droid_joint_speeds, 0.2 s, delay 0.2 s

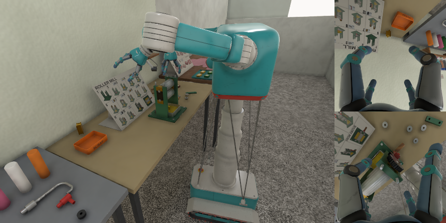R joints 79 41 -63 111 -92 97 97, 397 -109 270, 2 0 -100, -98 22 -2, 101, tips 0 -58 123, 93 0 111, 0 57 123, -93 0 111. L joints 97 68 -84 126 -128 80 -130, 523 241 381, 76 13 -63, -56 62 -55, 103, tips 0 59 123, 59 0 123, 0 -58 124, -59 0 123. Torso joints 490. Base. Camera 99 994 619, 26 -83 -49, -96 -26 -6

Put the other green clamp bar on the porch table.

[0.00, 0.00, 0.00, 0.00, 0.00, 0.00, 0.00, 0.19, 0.000, 0.000, 0.000, 0.000, 0.000, 0.000, 0.000, 0.000, 0.000, 0.000, 0.000, 0.000, 0.00, 0.00, 0.00, 0.00, 0.00, 0.00, 0.00, 0.18, 0.000, 0.000, 0.000, 0.000, 0.000, 0.000, 0.000, 0.000, 0.000, 0.000, 0.000, 0.000, 0.000, 0.000, 0.000, 0.00]
